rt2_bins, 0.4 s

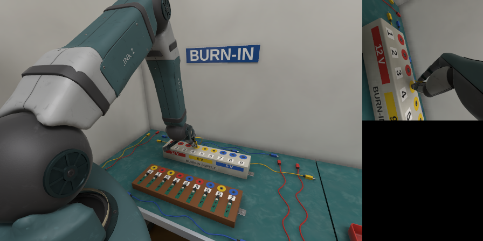R 599 235 88, 51 -12 -85, 62 74 27, 0, tips 21 38 124, 16 59 126, 7 45 62. Base. Camera 62 -236 508, 64 66 -39, 70 -71 -6

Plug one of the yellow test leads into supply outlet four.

0 107 141 146 155 140 118 255 128 126 129 128 129 129 128 128 128 128 128 128
